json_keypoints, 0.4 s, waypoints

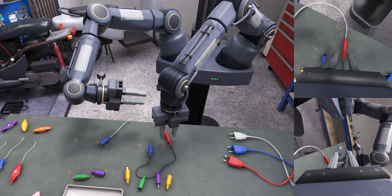R 494 -211 140, -35 92 -20, 8 24 97, 32. L 548 -101 40, 0 0 -100, -46 89 0, 32. Camera 1035 -61 597, -75 -18 -63, -24 97 0
{"right": {"points": [535.8, -320.6, 163.6, 491.5, -217.0, 114.8, 496.0, -204.5, 165.2]}, "left": {"points": [548.5, -101.0, 160.1, 536.4, -78.4, 40.0, 560.3, -124.6, 40.2]}}

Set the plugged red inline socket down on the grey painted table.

{"right": {"points": [535.7, -320.8, 163.5, 491.4, -217.2, 114.7, 495.9, -204.6, 165.2]}, "left": {"points": [548.3, -101.4, 222.4, 536.0, -79.0, 102.3, 559.9, -125.2, 102.5]}}
